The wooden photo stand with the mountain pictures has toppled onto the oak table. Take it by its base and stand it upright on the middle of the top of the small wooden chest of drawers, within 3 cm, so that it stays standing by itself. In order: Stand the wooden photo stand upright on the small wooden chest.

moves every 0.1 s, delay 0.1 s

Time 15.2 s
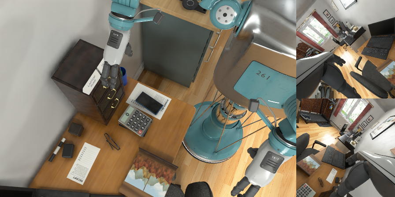C567 R476652341500600500456500410096t515488623i521606624m504606625e505615432 L558655268500600500544500590096t515512623i521394624m504394625e638622272

hold
R501504499500501499500t500506501i500494501m500494500
R502511497t500511501i500489501m500488500
R502521494499503497500t500511501i500488501m500488500
R503531492499505496500t500512500i500489500m500488500
R504539489499506495500t500512500i500489500m500488500
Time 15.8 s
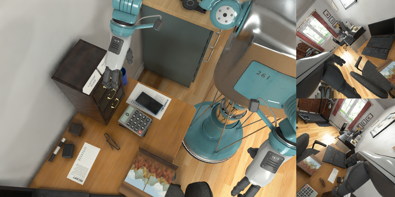C567 R477659339503600499453501412079t515500624i521593626m504594625e504615431 L558655268500600500544500590096t515512623i521394624m504394625e638622272

R505545488499506494500t500512500i500490500m500488500
R505549487498507493500t500512500i500489500m500488500
R506551487498508493500t500511500i500489500m500488500
R506552486499508494500t500510500i500489500m500490500
R506552486499507494500t500507500i500494500m500495500
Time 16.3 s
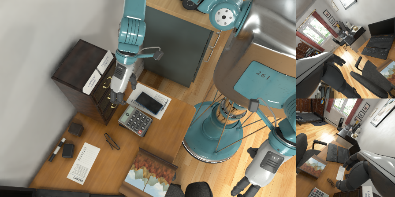C567 R481684332515599496442505419042t515518625i521575626m504575625e498621426 L558655268500600500544500590096t515512623i521394624m504394625e638622272

R505551486498507493500t500503500i500496500m500497500
R505550487498508493500t500499500m500499500
R506551487498508494500t500506499i500495499m500496499
R506551486498508494500t500502500i500500499m500499500
R506551486499507494500i500501500
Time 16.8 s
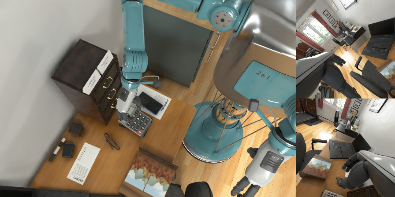C567 R484711325526596491432511427029t515524624i521568625m504569625e489641419 L558655268500600500544500590096t515512623i521394624m504394625e638622272

R506552487499507494500
R506552487498508494500m500501500
R506551487498508494500
R506551487499508494500
R506551487499508493500
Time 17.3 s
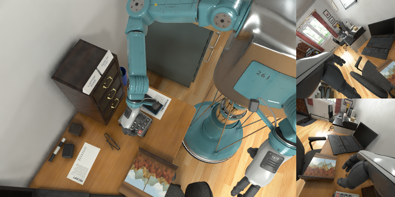C567 R488738317536592484425519437031t515524625i521570625m504570625e491670413 L558655268500600500544500590096t515512623i521394624m504394625e638622272

R505551486498507493500
R505551487498507494500
R506551487499508494500
R506551487499508494500
R505546488499507495500
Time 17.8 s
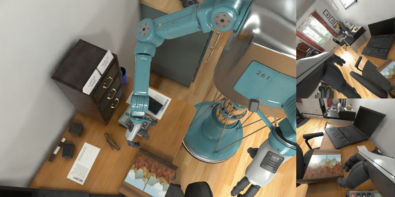C567 R491766310545586477420528447031t515524625i521570625m504570625e499691404 L558655268500600500544500590096t515512623i521394624m504394625e638622272

R504539490499506496500
R503529493499505497500
R502520495499503498500
R501512496499502499500
hold
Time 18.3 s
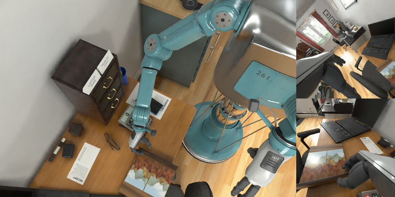C567 R494782306549582472418533453031t515524625i521570625m504570625e507702394 L558655268500600500544500590096t515512623i521394624m504394625e638622272

hold
hold
R500501501m500499500
R499507501
R499515500t500501500m499500500
R499523500i500499500m500499500
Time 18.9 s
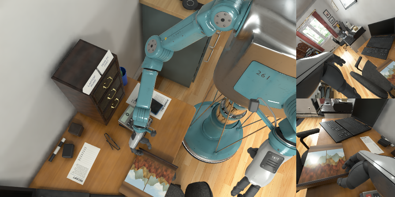C567 R493784305549582471418533454031t515524625i521570625m504569625e508703393 L558655268500600500544500590096t515512623i521394624m504394625e638622272

R499527501m500499500
R499523501t500505499i500497499
R499517501t501509498i500494499m500497499
R499509500t500499500i500499500m500498500
Rt500497501
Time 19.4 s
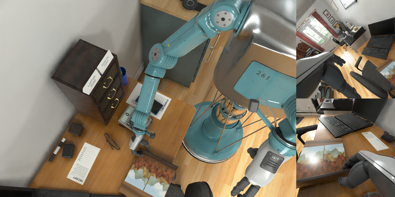C567 R493795306549582471418533454024t515529624i521566625m504569625e512706386 L558655268500600500544500590096t515512623i521394624m504394625e638622272

hold
Rt500501500i500498500
Rt500505500i500496500
Rt500505500i500496500
Rt500504500i500496500
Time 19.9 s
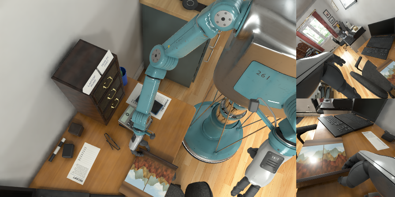C567 R493796305549582471418533454022t515529624i521564625m504568626e513706385 L558655268500600500544500590096t515512623i521394624m504394625e638622272

Rt500504500i500496500
Rt500504500i500496500
Rt500499500i500496500
Rt500499500i500496500
Ri500495500
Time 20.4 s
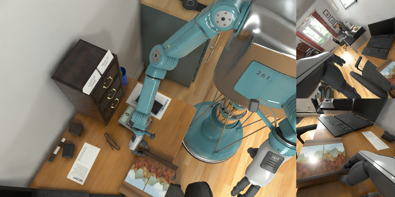C567 R493796306549582471418533454016t515532625i521558625m504568626e513706385 L558655268500600500544500590096t515512623i521394624m504394625e638622272

Ri500495500
Ri500495500
Rt501507498i500496498m500497499
Rt502518494i499490495m500494498
Rt503527489i498485492m500491497
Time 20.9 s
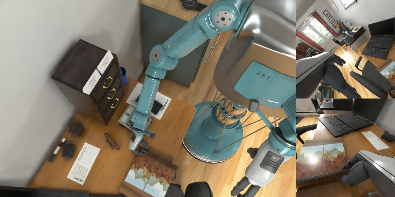C567 R493796306549582471418533454012t515533624i521553625m504567625e513706385 L558655268500600500544500590096t515512623i521394624m504394625e638622272

R500500500t504529487i498483491m500490496
Rt507530486i500480490m500490496
Rt510533484i500478488m501489496
Rt511533482m501488495
Rt511535482i498478488m500487495
R499501500
R499506501500502500500
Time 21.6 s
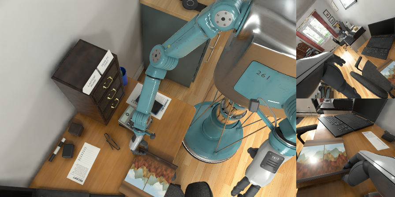C567 R493796305549582471418532454004t510538623i521550624m505564624e513707385 L558655268500600500544500590096t515512623i521394624m504394625e638622272

R500511501500503500500t513535481
R501511501501505500500
R502509501502509499500t512535481m500491496
R503509501502514499500
R503510501501517499500
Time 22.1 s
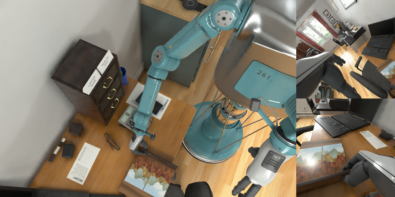C567 R492797305546582467414532460002t506537622i520546622m504561623e515708385 L558655269500600500544500590096t515512623i521394624m504394625e638622272

R504509501501519499500i499485491
R504508500501520500500
R504508499501520500500t517533484i499486491
R503508499500519500500
R503508499500516499500
